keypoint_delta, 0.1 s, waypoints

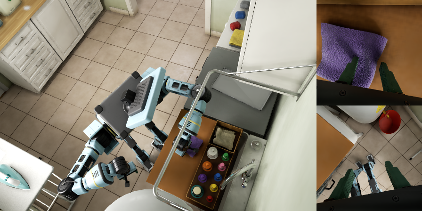R -392 1430 343, 1 100 0, -88 1 -47, 66. L -64 1547 516, 11 99 13, -59 17 -79, 46. Base. Camera 1596, -14 87 48, 99 16 0

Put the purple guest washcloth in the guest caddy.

R500501501499500501500500499 L500510500499500500501500500 B500500500
